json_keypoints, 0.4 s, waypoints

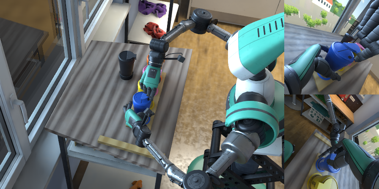R 462 48 179, 0 0 -100, 6 100 0, 10, tips 14 29 124, 15 63 125, 7 45 63, -10 43 56, -22 41 51. L 508 49 82, -23 -88 -42, -97 26 0, 96, tips 15 9 124, 24 -104 125, 6 -104 125, -10 -40 66, -21 -39 59. Base. Camera 312 1131 1333, 12 -68 -72, -97 -23 5
{"right": {"points": [462.3, 48.3, 299.3, 461.2, 33.2, 179.4, 463.1, 63.1, 179.3], "thumb": [14.5, 28.9, 124.2], "index": [15.2, 63.0, 125.0], "middle": [6.9, 44.7, 62.9], "ring": [-10.0, 43.2, 55.6], "little": [-21.7, 41.5, 50.5]}, "left": {"points": [535.5, 154.1, 132.3, 451.5, 63.7, 82.0, 563.6, 34.0, 82.0], "thumb": [14.8, 9.4, 123.6], "index": [24.1, -103.6, 125.0], "middle": [6.2, -104.1, 125.4], "ring": [-9.9, -39.8, 66.0], "little": [-21.1, -39.5, 59.1]}, "base": [0.0, 0.0, 0.000]}

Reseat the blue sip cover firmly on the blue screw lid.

{"right": {"points": [462.2, 48.3, 299.3, 461.4, 38.2, 179.4, 462.8, 58.2, 179.3], "thumb": [16.8, 48.1, 118.2], "index": [18.1, 44.1, 118.2], "middle": [6.9, 44.8, 62.9], "ring": [-10.2, 43.6, 56.1], "little": [-21.0, 40.6, 51.4]}, "left": {"points": [537.4, 158.5, 135.9, 452.6, 69.3, 84.7, 564.4, 38.5, 84.5], "thumb": [14.9, 9.9, 123.8], "index": [24.2, -103.2, 125.5], "middle": [6.2, -103.3, 125.2], "ring": [-9.9, -39.8, 66.1], "little": [-20.8, -39.6, 59.1]}, "base": [0.3, -0.2, 0.000]}
